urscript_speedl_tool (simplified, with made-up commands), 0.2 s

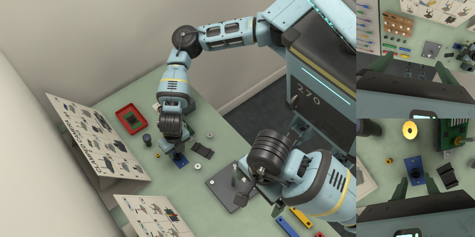R -115 1163 620, 0 100 0, 81 1 58, 44. L 120 803 305, 0 100 0, -58 0 81, 110. Base. Camera 1208, -8 83 55, 100 9 0

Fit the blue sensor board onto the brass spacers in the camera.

right: speedl(in_tool([0.000, 0.001, 0.019, 0.00, 0.00, 0.00]), a=5)
right: rq_move(153)
left: speedl(in_tool([0.000, 0.000, 0.000, 0.00, 0.00, 0.00]), a=5)
left: rq_move(0)
set_base([0.000, 0.000, 0.00])
